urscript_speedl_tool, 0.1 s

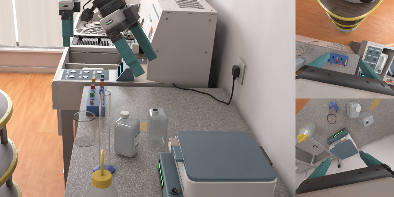R 12 327 892, 55 82 -15, 27 0 96, 110. L -267 416 1352, 0 100 0, -8 0 100, 110. Camera 672, 2 43 90, 100 -6 0

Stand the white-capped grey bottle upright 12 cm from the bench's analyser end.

speedl(in_tool([0.000, 0.000, 0.000, 0.00, 0.00, 0.00]), a=5) # right
rq_move(1) # right
speedl(in_tool([-0.056, -0.121, 0.052, -0.01, -0.19, 0.18]), a=5) # left
rq_move(51) # left
